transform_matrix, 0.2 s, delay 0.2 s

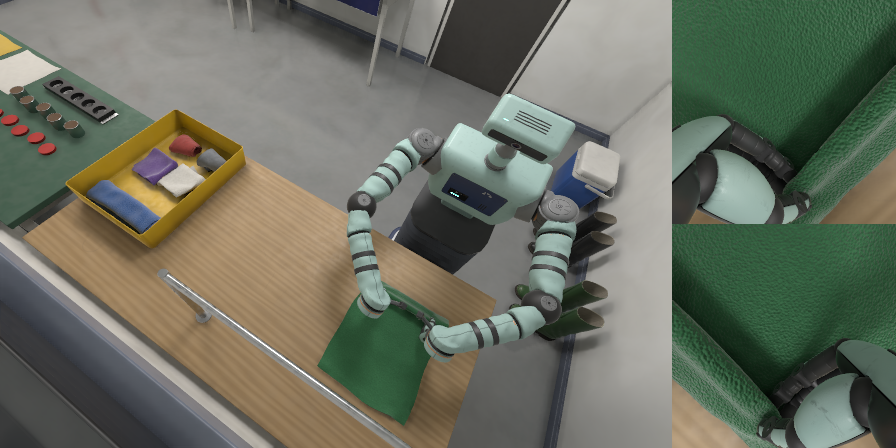R 508 -88 834, -88 1 -47, 47 0 -88, 5, tips 13 30 104, 18 48 106, 3 48 105. L 505 92 834, -88 1 -47, -47 0 88, 4, tips 14 -31 103, 17 -47 104, 4 -49 105. Base. Camera 940 -118 1832, -48 -21 -85, -53 84 10
right matrix: 0.004 0.475 -0.880 0.508 1.000 0.003 0.006 -0.088 0.005 -0.880 -0.475 0.834; gripper: 0.005; thumb: 0.013 0.030 0.104; index: 0.018 0.048 0.106; middle: 0.003 0.048 0.105
left matrix: -0.011 -0.475 -0.880 0.505 -1.000 0.005 0.009 0.092 0.000 0.880 -0.475 0.834; gripper: 0.004; thumb: 0.014 -0.031 0.103; index: 0.017 -0.047 0.104; middle: 0.004 -0.049 0.105
base: 0.000 0.000 0.000

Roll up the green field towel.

right matrix: 0.003 0.526 -0.850 0.509 1.000 0.003 0.006 -0.089 0.006 -0.850 -0.526 0.835; gripper: 0.013; thumb: 0.013 0.026 0.104; index: 0.018 0.053 0.105; middle: 0.004 0.053 0.105
left matrix: -0.011 -0.533 -0.846 0.506 -1.000 0.001 0.012 0.092 -0.005 0.846 -0.533 0.834; gripper: 0.010; thumb: 0.012 -0.026 0.104; index: 0.017 -0.053 0.105; middle: 0.003 -0.053 0.106
